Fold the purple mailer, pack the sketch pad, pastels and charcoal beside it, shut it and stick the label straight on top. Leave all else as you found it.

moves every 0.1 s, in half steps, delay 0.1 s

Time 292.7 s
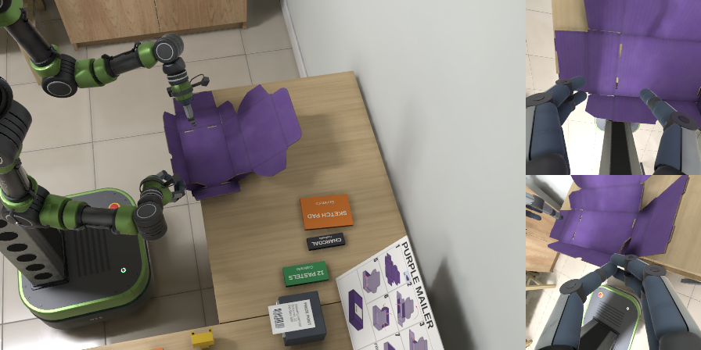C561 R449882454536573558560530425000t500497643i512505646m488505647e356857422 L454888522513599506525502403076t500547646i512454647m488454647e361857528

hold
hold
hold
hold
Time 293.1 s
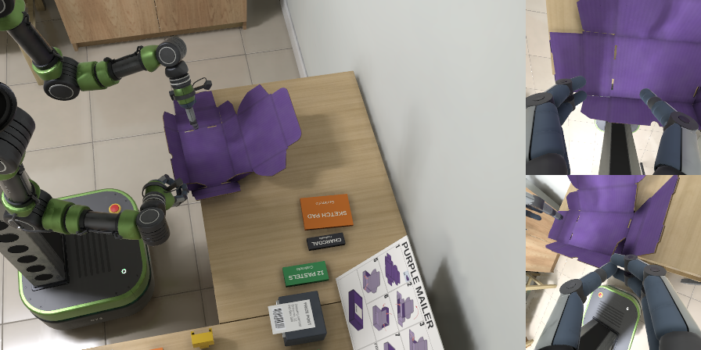C561 R450882451536572559559531426000t500497643i512505646m488505647e356857421 L455888520512599506524503403076t500547646i512454647m488454647e361857527

Rm500497499
hold
hold
hold
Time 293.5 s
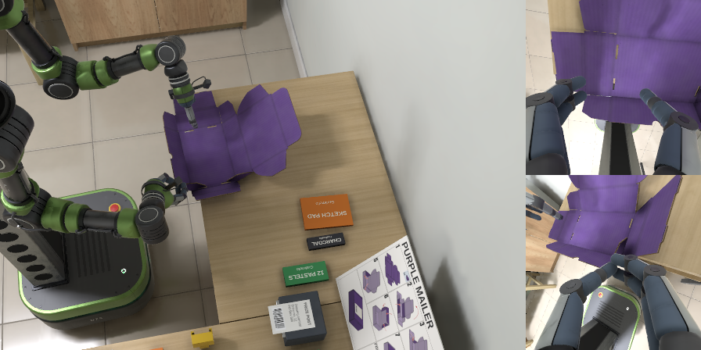C561 R450882452536573559559531426000t500497643i512505646m488504647e356857422 L455888520512599506524503403076t500547646i512454647m488454647e361857527

hold
R514484511490512504500m500498499 L486486509488498496500t500498500i500503500m500503500
R529468519480526507500t500491502i500507501m500507501 L471476517476494493500t500496500i500505500m500505500
R543456532472536509500t500473503i500525502m500524502 L459468525466492489500
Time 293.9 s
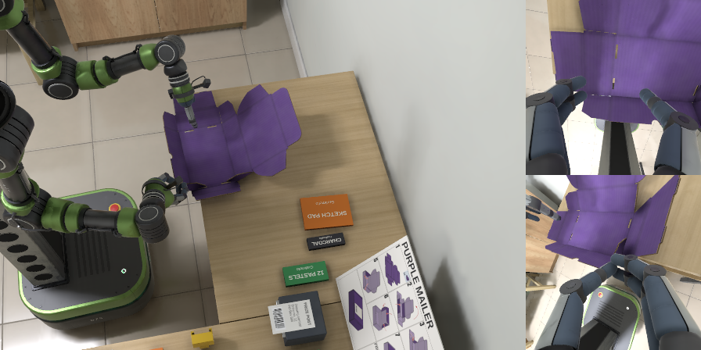C561 R451882452537574556557529423000t500497643i512505646m488505647e356857421 L454887521513599504525500403074t500546646i512455647m488455647e361857527

R545456540470538509500t500464503i500538501m500538501 L453468526464492489500t500496500i500505500m500505500
R540468551470536507500t500466500m500533499 L447478524468494489500t500496500i500505500m500505500
R536482559474530507500t500478499i500521498m500523498 L443490518474494491500t500496500i500505500m500505500
R526500567478522505500 L442502512482494493500t500495500i500505500m500505500
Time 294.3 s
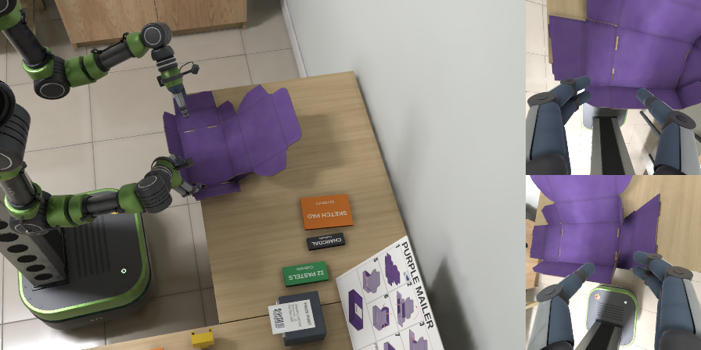C561 R458876457541583537541519411054t500464647i512536648m488535649e359858419 L448883524519597488528483406065t500542646i512460647m488460647e353858528

R518512569482514503500 L442510510488496496500t500495500i500505500m500505500
R509524570486508503500 L444518508492496498500t500495500i500505500m500505500
R508528568488506504500i500501500 L444522506t500495500i500505500m500505500
R506532568488504504500 L444524504t500495500i500505500m500505500
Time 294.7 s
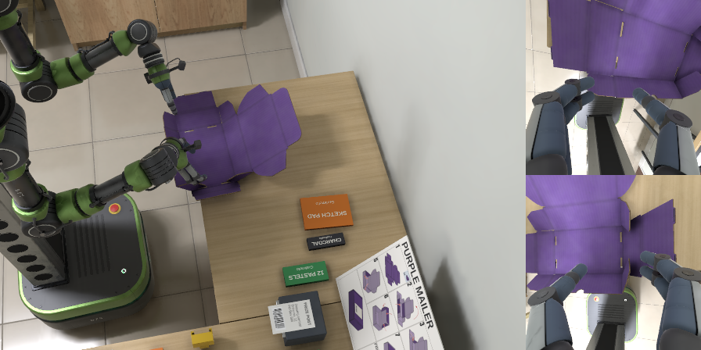C561 R462878469542588521530509405075t500453646i512545647m488546647e365858417 L438884526523595480530473408053t500536646i512466647m488466647e343859526

R506532568488504504500 L444526502498498500500t500494500i500505500m500505500
R506532568488504504500 L444526504t500494500i500505500m500505500
R506532568488504504500 L444526504498496500500t500494500i500505500m500506500
R506532568488504504500 L446526504t500494500i500505500m500506500
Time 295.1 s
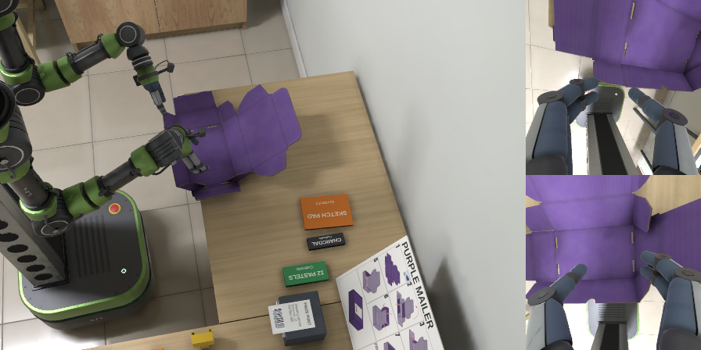C561 R463884480540591514528502404075t500453646i512546647m488546647e370859419 L429888526523595479531472409041t500529646i512472647m488472647e334858522

R506532568490502504500 L448528502t500494500i500505500m500506500
R506536564490502504500 L454536500500498500500t500494500i500505500m500506500
R506544560490502504500 L462542499498498500500t500494500i500505500m500506500
R508564550 L478550497t500494500i500505500m500506500
